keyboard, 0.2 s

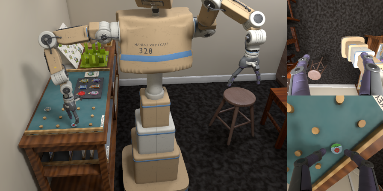R -438 1016 1187, 0 100 0, 68 0 -73, 45, tips 0 -31 146, 0 30 146. L 481 685 1063, 0 100 0, -99 0 -11, 126, tips 0 75 146, 0 -74 147. Base. Camera 1070, -1 58 82, 100 1 0

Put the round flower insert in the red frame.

R> a1 f8 s4
